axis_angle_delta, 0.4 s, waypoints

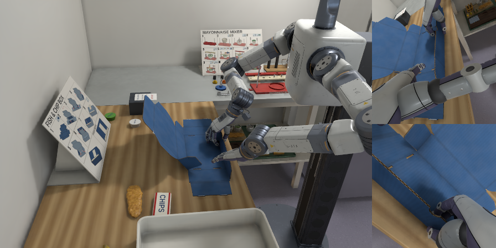R 388 37 19, -12 -5 -99, 97 22 -13, 0, tips 18 48 121, 24 61 122, 5 59 120, -12 100 122, -28 99 105. L 346 318 74, -4 8 -100, -56 82 9, 96, tips 122 -1 32, 27 -143 97, 4 -153 102, -18 -145 98, -40 -123 85. Base. Camera 498 1186 797, 4 -86 -51, -100 -5 1

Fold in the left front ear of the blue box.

right position: -0.4 -0.1 -1.2; rotation: 0.15 0.99 0.03 4.6; thumb: 0.3 2.6 -1.7; index: -0.2 -1.4 -0.6; middle: 0.0 -1.2 -0.6; ring: 0.1 -0.5 0.2; little: 0.0 0.1 0.0
left position: -7.7 2.4 -3.5; rotation: -0.63 -0.37 0.68 6.0; thumb: 0.0 0.1 0.0; index: 0.0 0.1 0.0; middle: 0.0 0.0 -0.1; ring: 0.0 0.1 0.0; little: -0.1 -0.1 -0.1
base: 0.0 0.0 0.0
